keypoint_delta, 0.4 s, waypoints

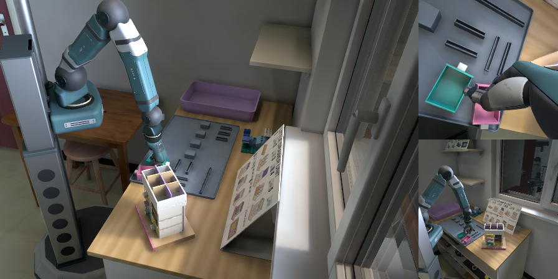R -196 879 1114, -49 80 35, 65 60 -47, 0, tips 51 43 118, 19 51 122, 6 41 64. Base. Camera 948, 3 56 83, 100 -5 0

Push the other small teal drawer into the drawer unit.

R531515527480498468483498474t500500500i500500500m500501500 B500500500
